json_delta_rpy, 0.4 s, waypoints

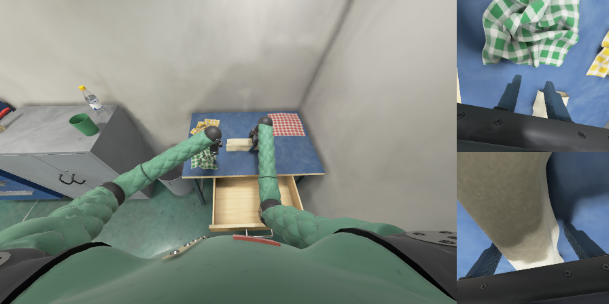R 789 -185 821, 0 34 -94, -100 3 1, 95. L 696 48 899, 26 0 -96, 96 -4 26, 37. Base. Camera 137 -2 1655, 58 -3 -81, -5 -100 0

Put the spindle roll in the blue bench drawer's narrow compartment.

{"right": {"position": {"x": -0.1, "y": -0.7, "z": 0.0}, "rotation": {"roll": 0.4, "pitch": 0.1, "yaw": 0.0}, "grip": 0.78}, "left": {"position": {"x": 0.1, "y": 0.1, "z": -0.1}}}
